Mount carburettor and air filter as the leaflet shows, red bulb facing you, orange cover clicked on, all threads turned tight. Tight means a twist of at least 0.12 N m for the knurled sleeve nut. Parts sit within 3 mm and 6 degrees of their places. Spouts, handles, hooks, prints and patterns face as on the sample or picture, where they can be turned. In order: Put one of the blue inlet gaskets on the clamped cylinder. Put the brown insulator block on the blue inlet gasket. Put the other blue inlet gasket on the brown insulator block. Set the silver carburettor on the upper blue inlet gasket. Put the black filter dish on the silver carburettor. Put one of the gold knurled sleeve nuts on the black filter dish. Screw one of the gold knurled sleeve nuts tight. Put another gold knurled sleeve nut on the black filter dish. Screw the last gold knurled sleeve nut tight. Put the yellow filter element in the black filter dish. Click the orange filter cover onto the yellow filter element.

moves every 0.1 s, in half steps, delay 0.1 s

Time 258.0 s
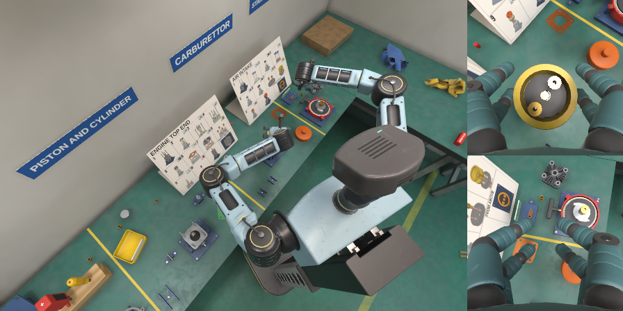C564 R583720455528582550588499452026t519479631i519521631m481521631r481479631e631658389 L546735395504576565600501493070t518543631i519457631m481456631r481545631e481693316

Lt500510500i500490500m500520500r500479500
Lt500513500i500487500m500515502r500484502
Lm500513502r500486502
Lm500511502r500488502
Lm500510502r500490502
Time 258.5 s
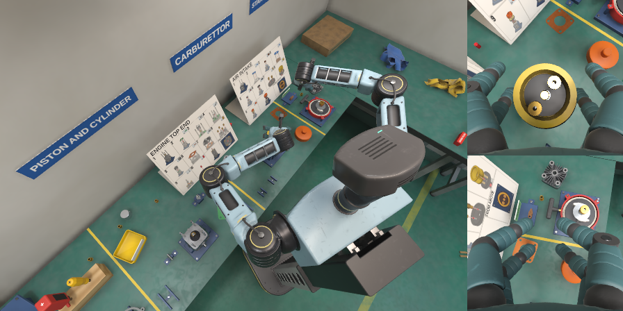C564 R583720455528582550588499452026t519479631i519521631m481521631r481479631e631658389 L546735395504576565600501493092t518554631i519446631m481455632r481545632e481693316

Lm500508501r500493501
Lm500506501r500495501
Lm500504500r500497500
Lm500502500r500499500
Lm500500499r500501500
Lm500498500r500502500
Lm500496499r500503499
Lm500495499r500505499
Lm500493498r500507498
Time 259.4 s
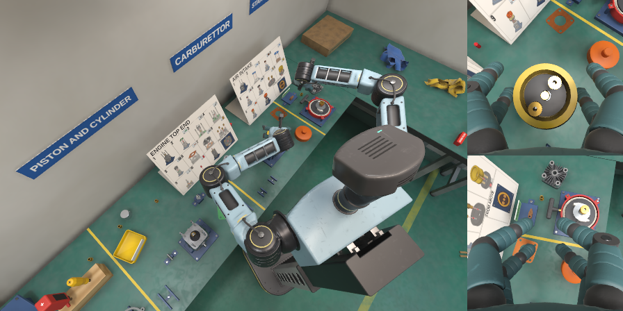C564 R583720455528582550588499452026t519479631i519521631m481521631r481479631e631658389 L546735395504576565600501493096t518556631i519444631m481453633r481548633e481693316

Lm500494499
Lr500505499
hold
hold
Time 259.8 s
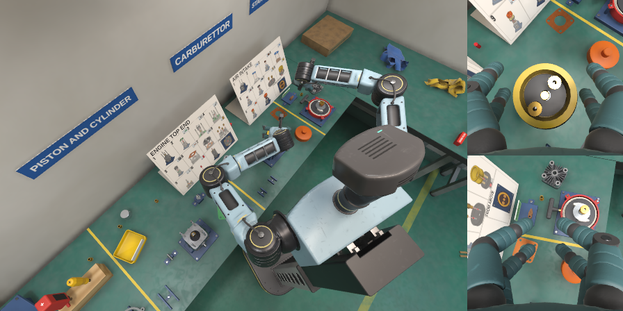C564 R583720455528582550588499452026t519479631i519521631m481521631r481479631e631658389 L546735395504576565600501493096t518556631i519444631m481445632r481555631e481693316

hold
R506516481502498500500t500497500i500503500m500503500r500497500 L501476496
R512538464504494499500t500493500i500507500m500507500r500493500 L496452497
R520562443505490497500r500493500 L484434499
R525578430507488497500 L465432501502498498500
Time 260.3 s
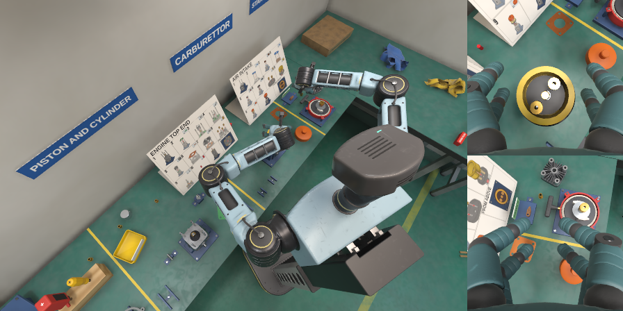C564 R584724452528581552589500454034t519474631i519525631m481525631r481475631e634659388 L545730395504576565600501494096t518556631i519444631m481445632r481556631e480691316

R528588422507486497500 L432440504504496499500
R527594420507486497500 L400452508504494499500
R527594418507486497500 L380458510504494499500
R527592420507486497500 L372462506506494499500
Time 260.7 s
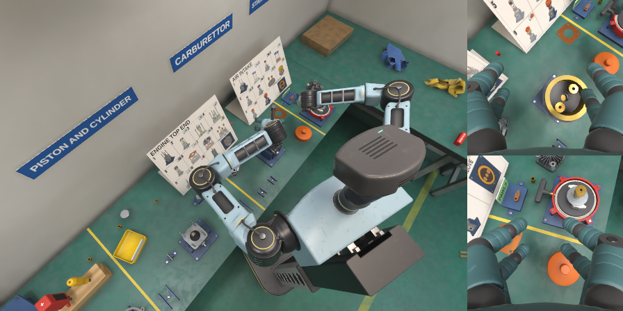C564 R588737441525578557592500460040t519472631i519528631m481528631r481472631e641664387 L536721396503575566600500495096t518556631i519444631m481445632r481556631e473686313

R525584428507486497500e513528497 L370466497506492499500
R524574435504488499500 L370472487508492502500
R519558447502492498500 L371484471506492501500
R514544460502494498500 L373494455506492501500
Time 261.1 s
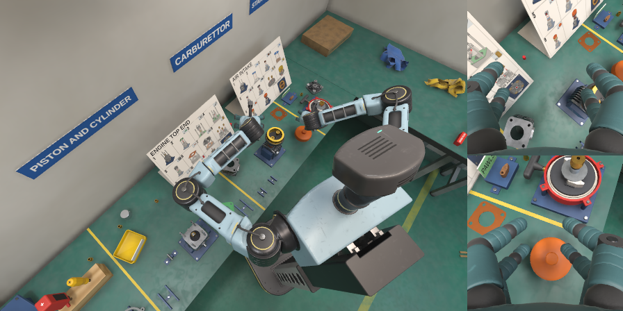C564 R593754427521575563595500469040t519472631i519528631m481528631r481472631e645669386 L510714397500572569600500500096t518556631i519444631m481445632r481556631e462683302

R509524475 L380506440506492499500
L386516429506494499500
R501502494 L394522421506494501500
L399526418504494501500
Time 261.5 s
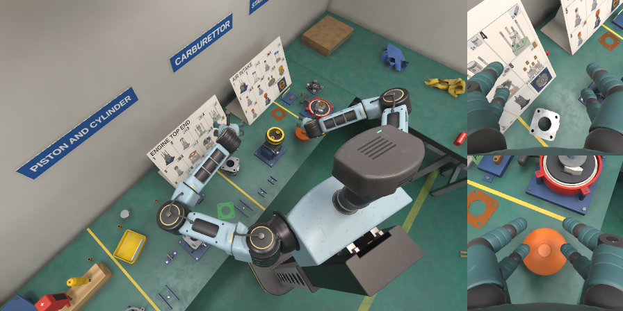C564 R594759423520574564596500471040t519472631i519528631m481528631r481472631e645672385 L489716387498569572600499504096t518556631i519444631m481445632r481556631e453683283

L408524422504494501500
L420522432504494501500
L436516446
L451512459
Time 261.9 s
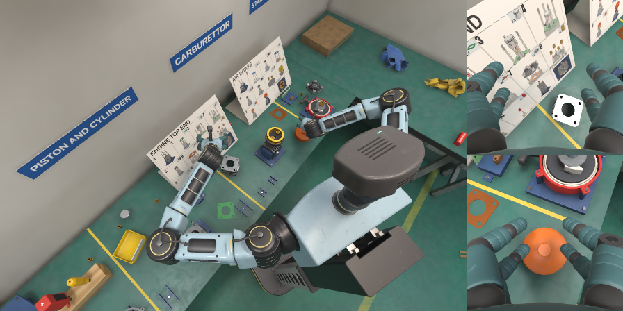C564 R594759423520574564596500471040t519472631i519528631m481528631r481472631e645672386 L472720374495567574600499507096t518556631i519444631m481445632r481556631e449681263

L472506476500498500500
hold
L499500496
hold
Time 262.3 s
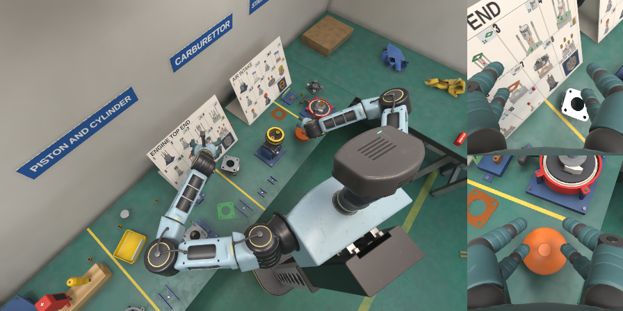C564 R594759423520575564596500470040t519472631i519528631m481528631r481472631e645672386 L467721370494567574600499508096t518556631i519444631m481445632r481556631e450679256

hold
hold
hold
R500498498 L504500499
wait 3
R500518500
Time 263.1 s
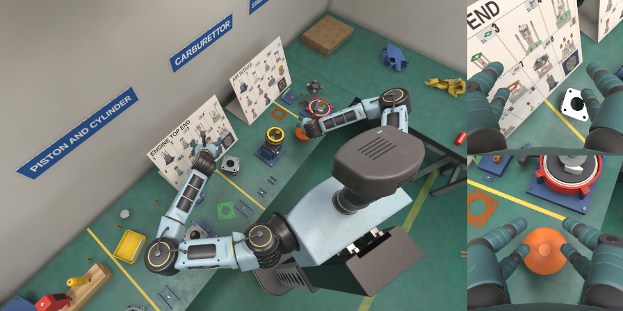C564 R594759423520575564596500471040t519472631i519528631m481528631r481472631e645672386 L468721370494567574600499509096t518556631i519444631m481445632r481556631e450679256

R498538500
R498548500
R498548500
R500542498
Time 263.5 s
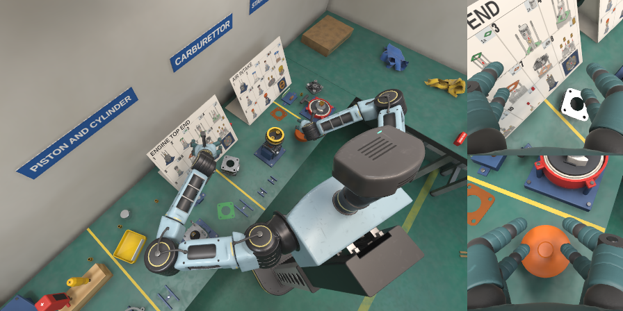C564 R594764423520574564596500470040t519472631i519528631m481528631r481472631e642675386 L468721370494567574600499509096t518556631i519444631m481445632r481556631e450679256

R502534498 L502498498
R503522496
hold
R500502498500500502500
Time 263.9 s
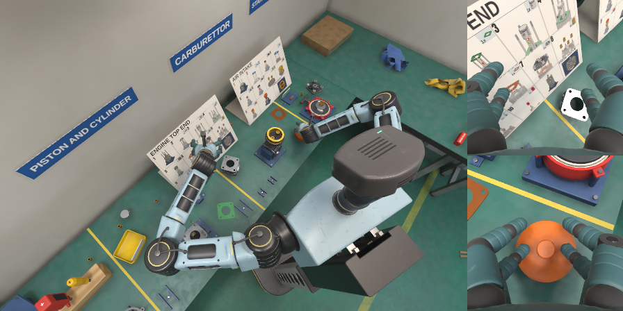C564 R594771423520574564596500470040t519472631i519528631m481528631r481472631e639678387 L468721370494567574600499509096t518556631i519444631m481445632r481556631e450679256

Rt500505500i500494500m500494500r500506500
Rt500511500i500489500m500488500r500512500
Rt500504501i500497500m500497500r500503500
Rt500505499i500491498m500491498r500508498
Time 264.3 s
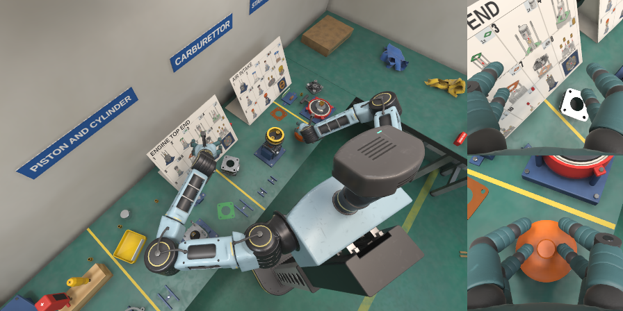C564 R594771423519575564596500470030t519477631i519523631m481523631r481477631e640678387 L468721370494567574600499509096t518556631i519444631m481445632r481556631e450679256

Rt500511497i500482494m500482494r500517494
Rt500517493i500473488m500474488r500526489
Ri500479490m500476489
Rt500507497i500489494m500476489r500524489
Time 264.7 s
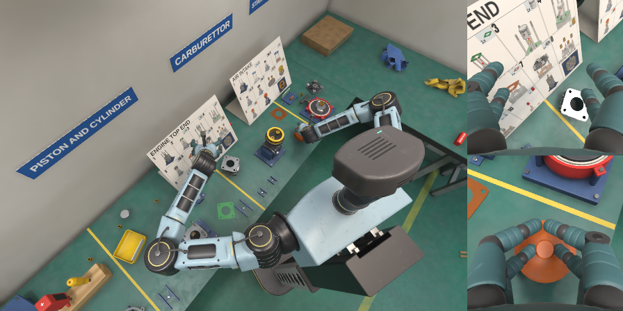C564 R594771424519575564596500470000t519491627i519503625m481517630r481482630e640678387 L468721370494567574600499509096t518556631i519444631m481445632r481556631e450679256

Rt500499501i500501501m500485494r500516494
Rt500492503i500510504m500495498r500506498
Rt500491503i500513505m500497499r500503499
Rt500496501i500506502m500493498r500507498
Rt500506498i500492497m500483494r500517494
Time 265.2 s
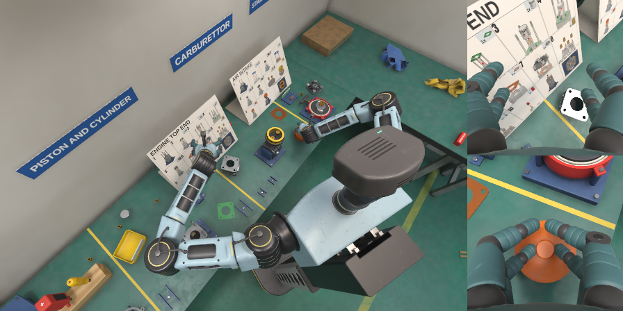C564 R594771424519575564596500470009t519485629i519510628m481519630r481481630e640678387 L468721370494567574600499509096t518556631i519444631m481445632r481556631e450679256

Rt500513495i500482491m500475489r500525489
Ri500484492
R502494498t500506497i500491495
R502476498t500499500i500500501m500484494r500515494
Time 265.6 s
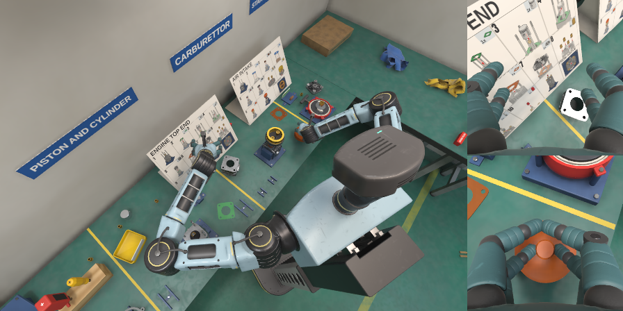C564 R594771424519575564596500470000t519491627i519503625m481518630r481482630e640678387 L468721370494567574600499509096t518556631i519444631m481445632r481556631e450679256

R500452498t500492503i500510504m500494499r500505499e515470499
R497428493t500491503i500513504m500497499r500503499
R492410490t500496502i500507503m500493498r500507498
R489394485t500506498i500492497m500483494r500517494
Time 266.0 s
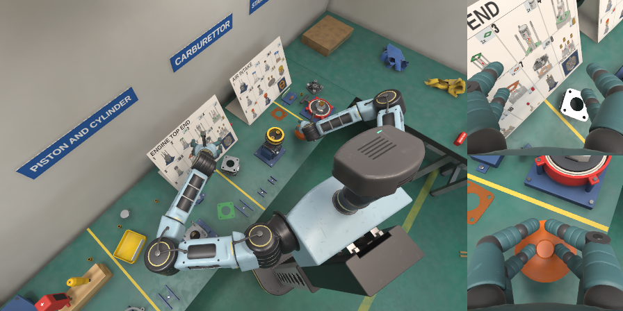C564 R594764423519575564596500471009t519485629i519510628m481519631r481481631e642674386 L468721370494567574600499508096t518556631i519444631m481445632r481556631e450679256

R485380485t500513495i500482492m500475489r500525489
R483372482500498498500i500484492
R482370480i500491495
R478372477t500492504i500514506m500499501r500501501e510456492
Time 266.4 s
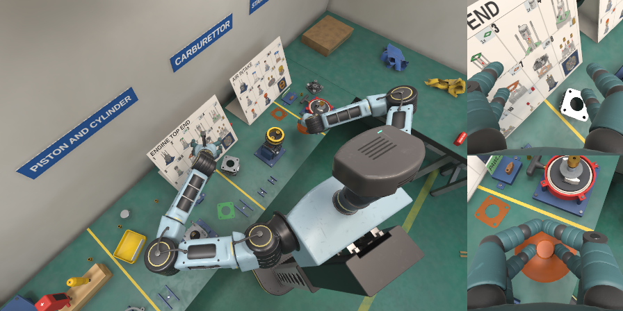C564 R591747421519575564596501471000t519491627i519503625m481518631r481482631e648667384 L468721370494567574600499508096t518556631i519444631m481445632r481556631e450679256

R473374472m500498501r500502501e501452496
R462382459500498500500e479452502
R448394446
R432414433500498500500m500495499r500505499
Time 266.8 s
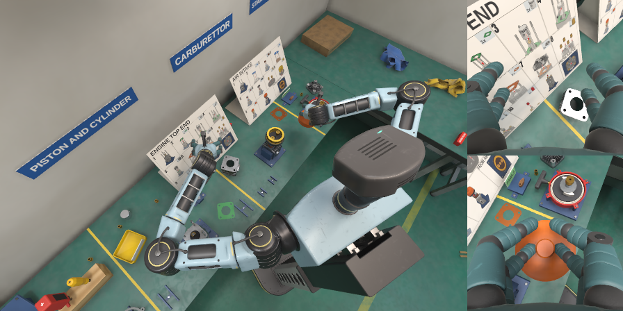C564 R587725417519575564596500472012t519485630i519513630m481519632r481481632e650659383 L468721370494567574600499508096t518556631i519444631m481445632r481556631e450679256

R422434422500496498500
R414458415m500495498
R409476407500496500500m500494498r500506498e376458515
R405490405500496500500e363444500
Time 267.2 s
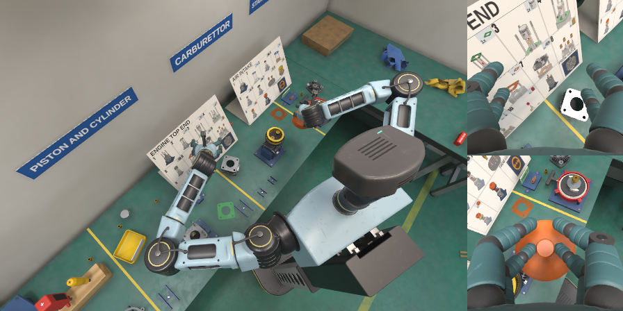C564 R573709404517575564597500474017t519483631i519516631m481519632r481481632e636652386 L468721370494567574600499509096t518556631i519444631m481445632r481556631e450680256

R406498403500494500500m500493498r500507498e359436483
R407510405m500493497e357442468
R411522408498496502500r500507497e365466464
R421534418498496502500m500492497r500508497
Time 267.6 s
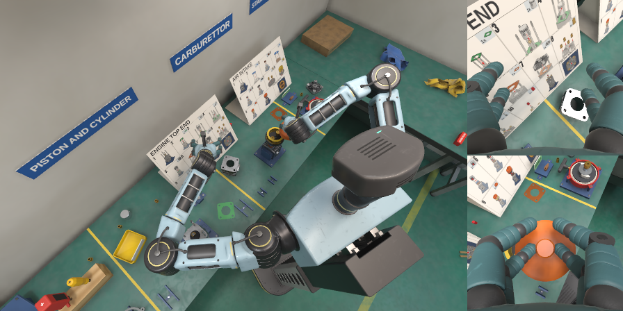C564 R557709388516574565597500477017t519483631i519516631m481519632r481481632e612642385 L468721370494567574600499509096t518556631i519444631m481445632r481556631e450680256

R435542431
R451544449r500509497
R467538462m500491497
R482524478500498502500
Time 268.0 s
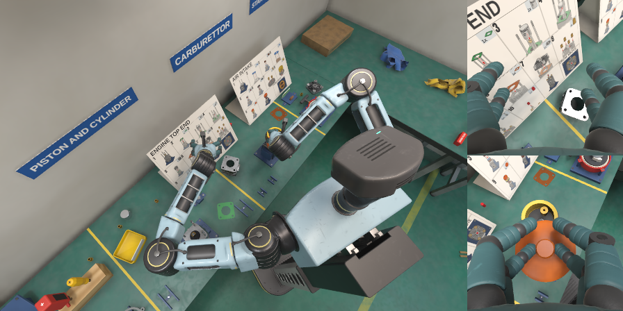C564 R545714376515574565598499478017t519483631i519516631m481518631r481481632e593643380 L467721370494567574600499509096t518556631i519444631m481445632r481556631e449680256

Rr500510497
Rm500490497
Rr500510496
Rr500511496
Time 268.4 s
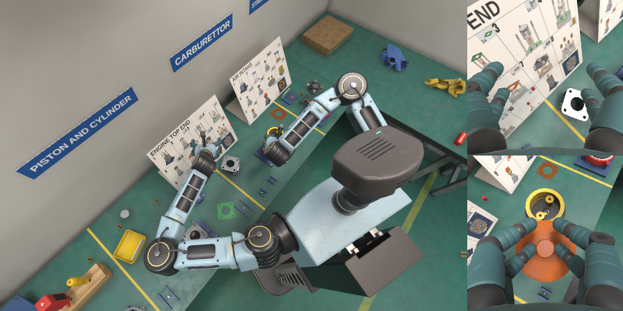C564 R541718373514574565598500479017t519483631i519516631m481518631r481482632e589645379 L468721370494567574600499509096t518556631i519444631m481445632r481556631e450680256

Rm500489496
Rr500511496
Rm500488496
Rr500512496
Rm500488496
Rm500487496
Rr500513496
hold
Rm500486495
R506500511r500514495
R511500535
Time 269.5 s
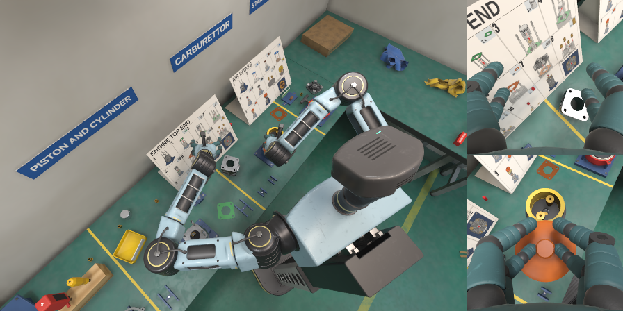C564 R541718373514575565598500479017t519483631i519516631m481518631r481482631e589645379 L468721370494567574600499509096t518556631i519444631m481445632r481556631e450680256

R517502557m500485495
R520502570r500515495
R519504574
R519504575m500485495
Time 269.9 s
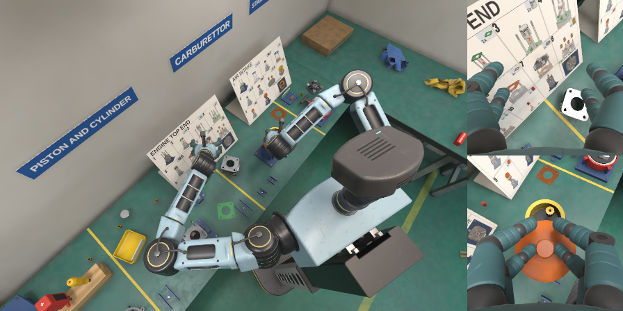C564 R543719381514575565598500479017t519483631i519516631m481518631r481482631e594645381 L468721370494567574600499508096t518556631i519444631m481445632r481556631e450680256

R517506565
R515510548m500484494r500516494
R510512529
R505508513
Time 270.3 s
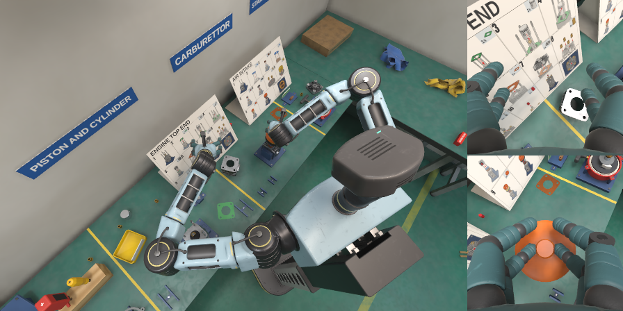C564 R546720393514575565598500479017t519483631i519516631m481518631r481482632e601645384 L468721370494567574600499508096t518556631i519444631m481445632r481556631e450679256

Rm500483494r500517494
hold
hold
R502500498r500518493
R502502498
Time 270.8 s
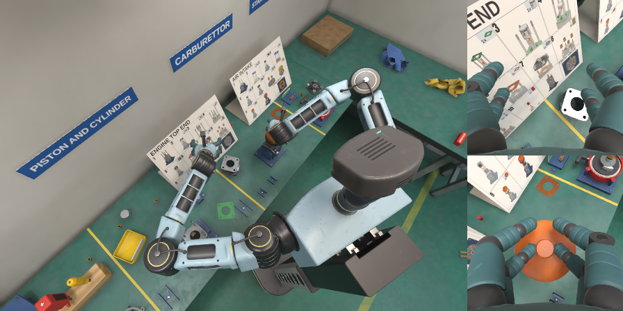C564 R546721395514575565598500479017t519483631i519516631m481518631r481482632e602646384 L468721370494567574600499509096t518556631i519444631m481445632r481556631e450679256

R502506498m500482493
R502506498
R502506498r500519493
R502506498
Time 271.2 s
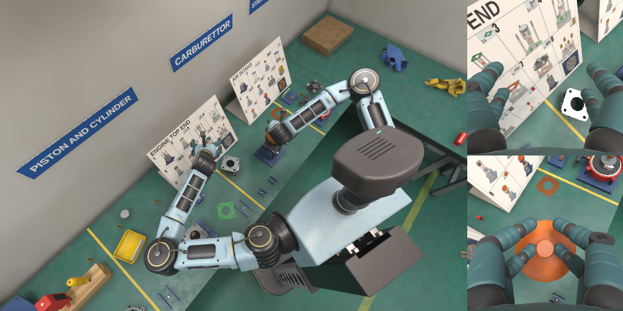C564 R546722395514575565598500479017t519483631i519516631m481518631r481482631e602646384 L468721370494567574600499509096t518556631i519444631m481445632r481556631e450679256

R502506498m500481493
R502506498r500519492
R502506498
R502510498m500481492r500520492
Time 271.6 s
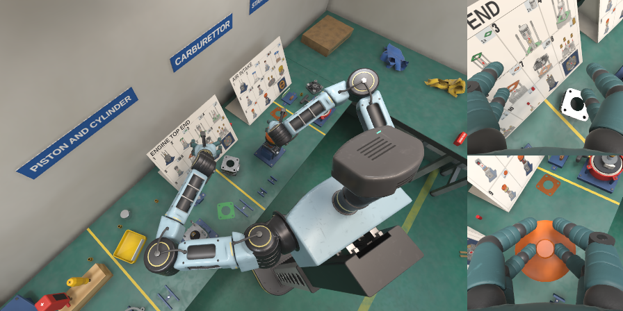C564 R546724395514575565598500479017t519483631i519516631m481518632r481482631e601647384 L468721370494567574600499509096t518556631i519444631m481445632r481556631e450679256

R502512498m500480492
R502514498
R502512498
R504512499r500521491
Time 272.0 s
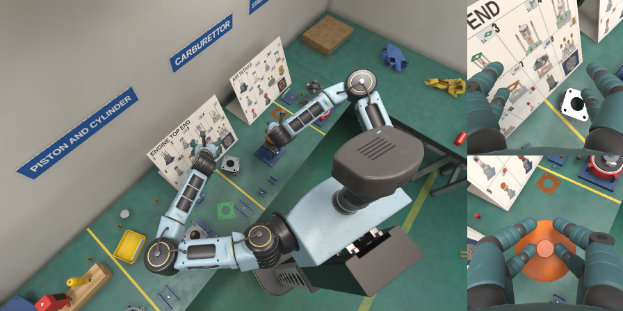C564 R546726395514575565598500479017t519483631i519516631m481518632r481482631e601648385 L468721370494567574600499509096t518556631i519444631m481445632r481556631e450679256

R504512499m500479491
R502514498
R502512498
R502498498r500521491
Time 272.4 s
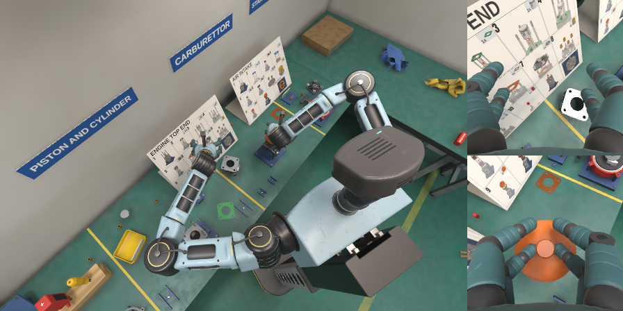C564 R546727395514574565598500479017t519483631i519516631m481518631r481483631e600649385 L468721370494567574600499509096t518556631i519444631m481445632r481556631e450679256

Rm500478491
hold
Rr500522491
hold
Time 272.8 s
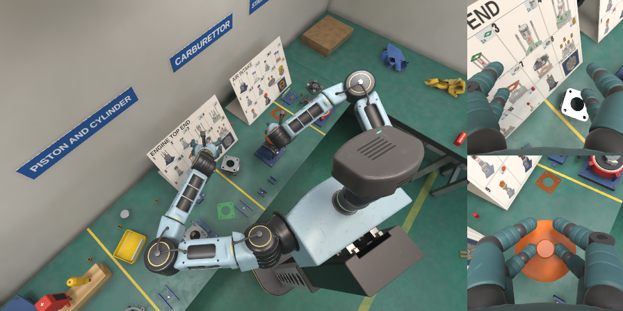C564 R546727395514575565598500479017t519483631i519516631m481518631r481483631e600649385 L468721370494567574600499508096t518556631i519444631m481445632r481556631e449680256

Rm500477490
hold
R502504498
R502508498
R502510498r500523490
R502512500m500476489
R502514500
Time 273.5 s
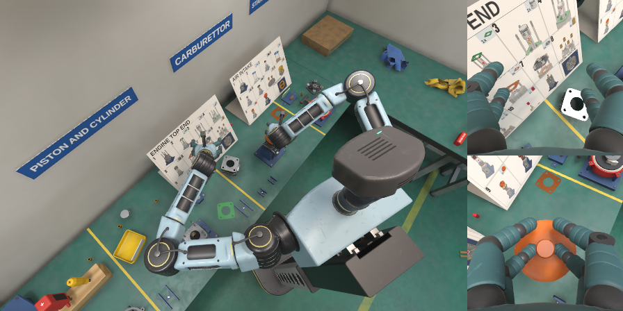C564 R546728394514574565598500479017t519483631i519516631m481518631r481483631e600649385 L468721370494567574600499509096t518556631i519444631m481445632r481556631e450679256

R502518500
R502520500
R502520500m500475489r500523490
hold
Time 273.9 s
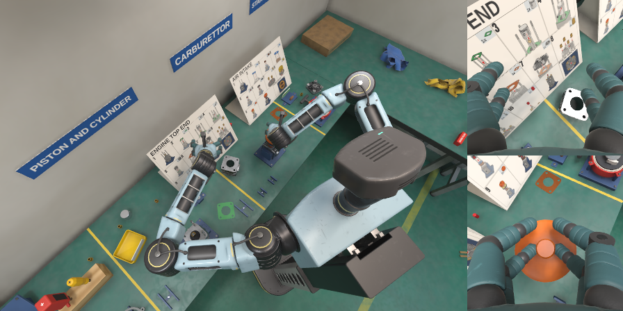C564 R546728395514574566598500479017t519483631i519516631m481518631r481483631e600650385 L468721370494567574600499509096t518556631i519444631m481445632r481556631e450680256

hold
R502514498m500474489r500523490
R502508498
R502500498r500524490
R502494498m500473489
